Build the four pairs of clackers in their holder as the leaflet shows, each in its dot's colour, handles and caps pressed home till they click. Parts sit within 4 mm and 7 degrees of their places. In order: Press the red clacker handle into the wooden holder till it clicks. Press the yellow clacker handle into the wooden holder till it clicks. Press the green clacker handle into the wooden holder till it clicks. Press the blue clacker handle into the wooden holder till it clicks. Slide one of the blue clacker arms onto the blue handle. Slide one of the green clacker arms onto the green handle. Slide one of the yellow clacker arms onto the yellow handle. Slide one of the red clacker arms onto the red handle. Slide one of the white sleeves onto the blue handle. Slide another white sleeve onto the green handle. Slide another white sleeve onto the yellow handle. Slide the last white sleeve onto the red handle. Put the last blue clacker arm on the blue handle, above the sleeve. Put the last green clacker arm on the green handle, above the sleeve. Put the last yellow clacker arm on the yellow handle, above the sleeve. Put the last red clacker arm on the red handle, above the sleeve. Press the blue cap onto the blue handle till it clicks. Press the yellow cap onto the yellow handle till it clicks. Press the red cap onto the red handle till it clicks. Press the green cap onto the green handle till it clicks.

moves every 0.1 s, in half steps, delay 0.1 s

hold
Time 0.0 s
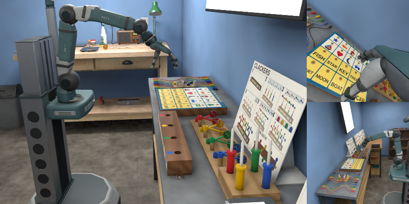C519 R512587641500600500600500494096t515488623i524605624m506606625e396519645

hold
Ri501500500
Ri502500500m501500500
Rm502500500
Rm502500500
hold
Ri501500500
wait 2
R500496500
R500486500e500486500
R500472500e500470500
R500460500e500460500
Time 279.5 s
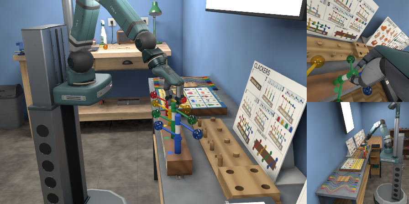C519 R516590505500600500572500431007t515531625i515563626m507543574e440488573

Rt503523491i504478491m500500497
Rt503525490i504477490
Ri504476490m500500497
R500504500m500500497
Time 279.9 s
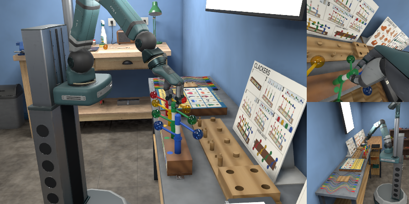C519 R516590505500600500572500431004t515534624i516562625m507543572e440488573

R500510500m500500497
R500512500t507523491m500500497
R500516500
R500518500t511522491i496477489m500500497
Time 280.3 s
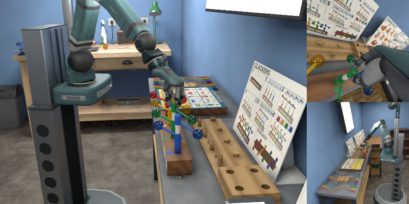C519 R516591505500600500572500431001t510536623i524560625m507543568e440489572

R500520500t512522491m500500497
Rt514523491m500500497
hold
R498518500t515524490i499478490m500501498
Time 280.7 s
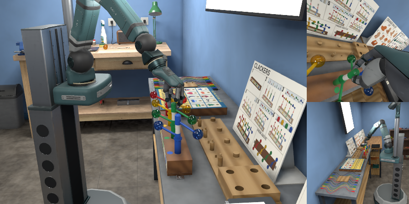C519 R517592505501600499572499431002t510534623i521559625m507543565e441489572

hold
Rt516525490
Ri502479492m500501500
R500512502t510519493i502484494
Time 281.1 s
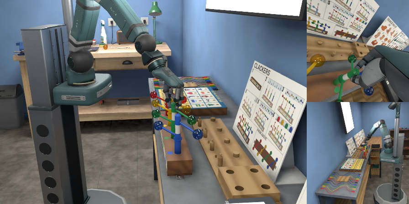C519 R516592504501600500572499431004t513534623i516560624m507544563e441489572

R500504502t502507498i501494498
R500494502t498499500i501501500m500499500
R502488501t498497500i501502500
R502484500t499495500i501504500
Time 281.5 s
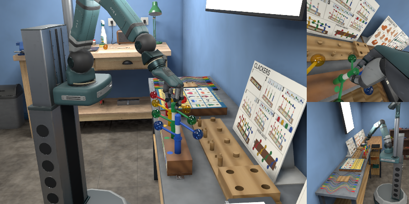C519 R516592505500600500572500431006t514533623i515562625m507545563e441489572

R500472500t501492500i500506500m500499505
R498466500t502492500i499507500m500500506
R500472500t502496501i499503501m500500506
R500480500m500500506
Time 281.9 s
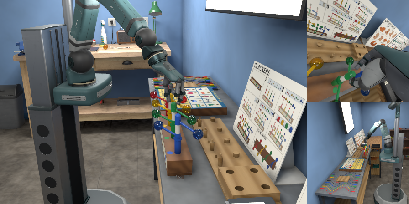C519 R516587505500600500572500431016t513525624i516568625m507543567e439488574

Ri500499500m500500505
Rm500499503
R500500500m499500502
hold
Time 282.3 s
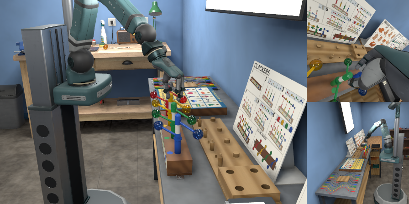C519 R516584505500600500572500431017t515524625i516569625m507543573e438487575

Rt501506500i500496500
R498500509
R495500522500498500500t500506500
R489492542500494500500t500505500i500496500
R486482561500492500500t500504500i500496500
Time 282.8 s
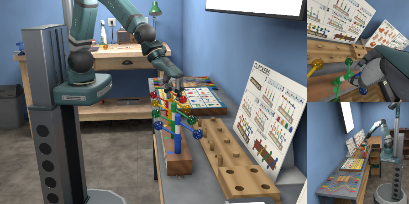C519 R516584507500600500572500431010t515529625i516566625m506543574e437487576

R481478576500492498500t500505500i500496500
R479480585500490498500t500505500i500495500
R480496587500488500500t500505500i500495500
R480518589500486500500t500505500i500495500
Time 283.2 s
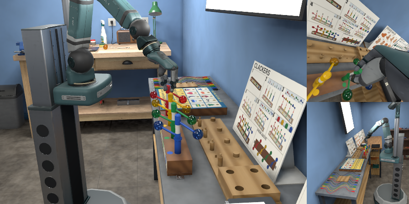C519 R512580522502600499577498436002t515535625i516561625m506543574e428483586

R481536587500486502500t500505500i501495500
R481544583502486501500t500505500i501495500
R481544576502486501500t500504500i501495500
R485536567502486501500t500502499
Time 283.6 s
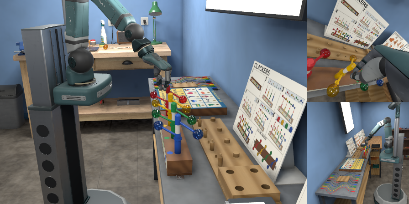C519 R507586539501600499583498444000t515540625i517555626m506543574e421482592

R491524549502490501500t500506498i500494498m500500499
R495514532502494501500t500511496i501490496m501500497
R498506517t500506498i500496498
Rm500500497
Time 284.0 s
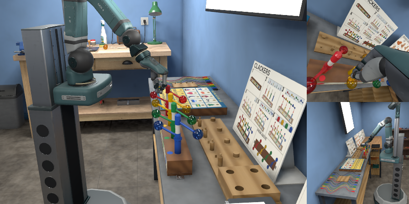C519 R504592550500600500587500450000t515542624i516553626m506543573e419482594

Rt501504499i501497499m500500497
hold
R500502500m500501498
R500510500
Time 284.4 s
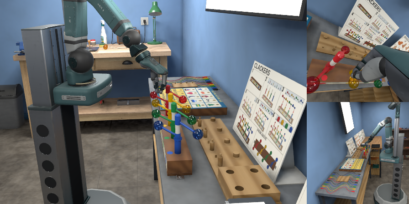C519 R504592551500600500587500451000t515543624i517554626m506543569e419482594

R500522500
R500530500
R500534500
R500534498
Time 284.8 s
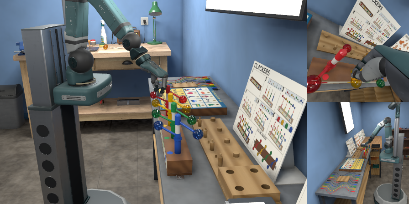C519 R504596551500600500587500451000t515543624i517554626m506544568e422482592

R499530496i500497499
R497518495t500503498
R494506493500502500500
R494500493
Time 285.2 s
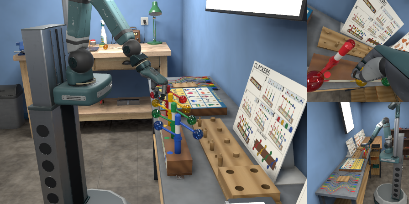C519 R504602550500600500587500450000t515543624i517554626m506544568e427483590

R494500491500502500500
R496500491500502500500
R496500493500502500500
hold
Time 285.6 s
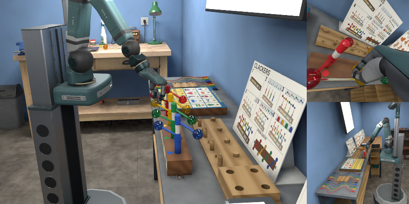C519 R503602548500600500586500449000t515542624i516554626m506544568e427483589

hold
R503498503
R506494509500498500500
R504482509
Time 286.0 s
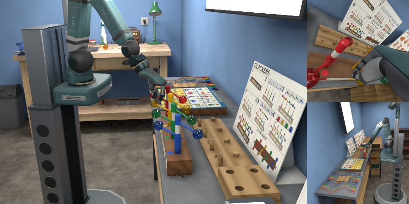C519 R503602548500600500586500449000t515542624i516554626m506544568e427483589

R501468506500498500500
R500458502
R502454501
R502460501
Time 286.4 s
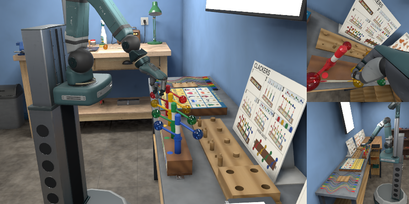C519 R503596550500600500586500450000t515542624i516554626m506544568e422482592

R500470502
R500484500
hold
hold
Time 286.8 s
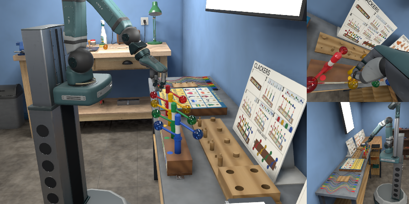C519 R504589550500600500587500450000t515542624i516554626m506544568e417482595

hold
hold
R504492501500498502500
R513482503501496504500t500496500i500503500m500499502
R524464507504496507500t500484501i499514501m500499504
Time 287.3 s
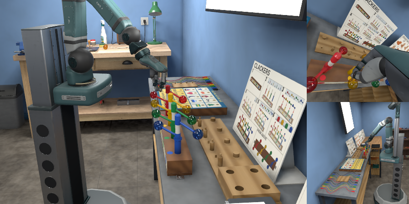C519 R504589550499600501587501450000t515542624i516554626m506544568e417482595

R535450510507494511500t500477500i499521500m500500502
R546436512508492515500t500480500i499519500m500500502
R550428513508490517500t500488500m500500502
R548430513508492515500m500500503
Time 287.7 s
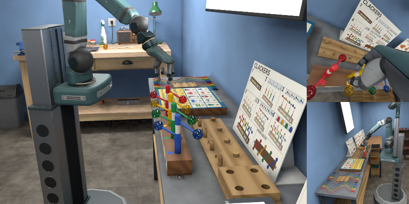C519 R510579552492600504589509455020t515523624i516572626m506544571e418482594

R540440513507494513500t500499500m500500503
R529458512504494509500i500499500
R518476508
R509488504500498502500
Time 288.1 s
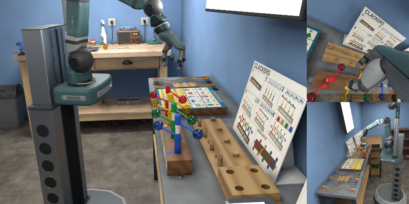C519 R518566554482598508590520460026t515518624i515576626m506543574e423482592

Ri500499500
hold
hold
hold
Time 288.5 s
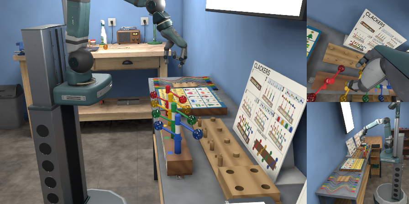C519 R520565554481598508590521461025t515519624i515575626m506543574e424482592

hold
hold
hold
hold
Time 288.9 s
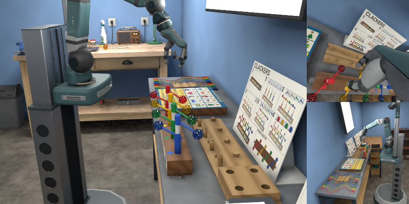C519 R520565554481598508590521461025t515519624i515575626m506543574e424482592

hold
hold
hold
hold
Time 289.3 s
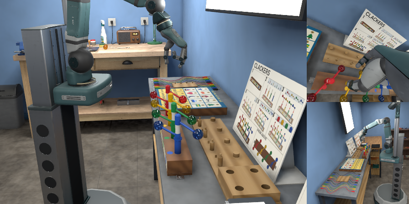C519 R520565554481598508590521461025t515519624i515575626m506543574e424482592

done
